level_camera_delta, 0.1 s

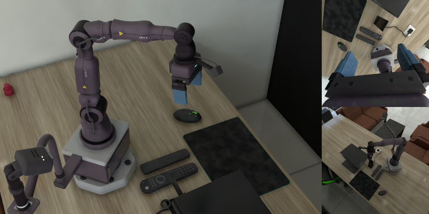R 61 922 1033, 7 99 -14, -44 -10 -89, 94. Camera 1410, -1 69 72, 100 2 0

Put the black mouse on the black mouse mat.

R502525533494498494500
